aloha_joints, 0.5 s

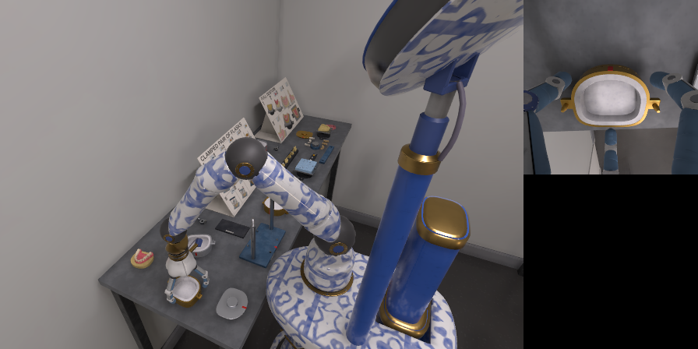R joints -26 37 -4 108 5 34 -128, 471 179 39, 0 1 -100, -85 53 0, 106, tips 0 -61 147, 53 30 147, -53 30 147. Torso joints 582. Base. Camera -11 609 902, 35 -74 -58, -90 -43 0
[-0.460, 0.654, -0.067, 1.891, 0.085, 0.592, -2.241, 0.74, 0.000, -0.061, 0.147, 0.053, 0.030, 0.147, -0.053, 0.030, 0.147, 0.582, 0.000, 0.000, 0.000]

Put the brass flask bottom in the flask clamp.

[-0.455, 0.688, -0.061, 1.891, 0.085, 0.555, -2.241, 0.69, 0.000, -0.053, 0.147, 0.048, 0.028, 0.147, -0.049, 0.028, 0.147, 0.582, 0.000, 0.000, 0.000]
